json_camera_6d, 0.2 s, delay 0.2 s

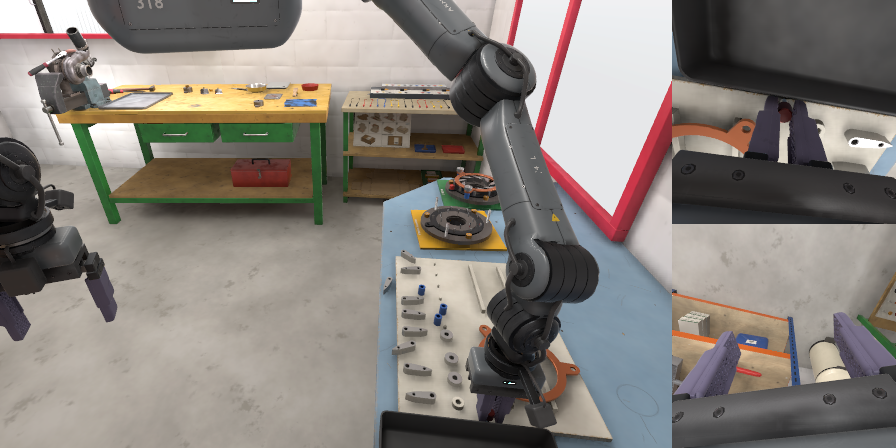R -358 124 486, 1 86 52, 95 -16 25, 94. L 250 304 596, 1 85 52, -99 -6 12, 14. Base. Camera 613, -1 -86 -52
{"right": {"position": [-0.358, 0.124, 0.486], "rotation": [-0.302, -0.491, 0.817, 0.953, -0.164, 0.254], "gripper": 0.094}, "left": {"position": [0.250, 0.304, 0.596], "rotation": [-0.129, 0.516, -0.847, -0.992, -0.055, 0.117], "gripper": 0.014}, "base": [0.000, 0.000, 0.000]}

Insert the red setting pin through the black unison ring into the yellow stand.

{"right": {"position": [-0.358, 0.124, 0.486], "rotation": [-0.302, -0.491, 0.817, 0.953, -0.165, 0.254], "gripper": 0.094}, "left": {"position": [0.250, 0.264, 0.583], "rotation": [-0.128, 0.515, -0.848, -0.992, -0.054, 0.117], "gripper": 0.000}, "base": [0.000, 0.000, 0.000]}
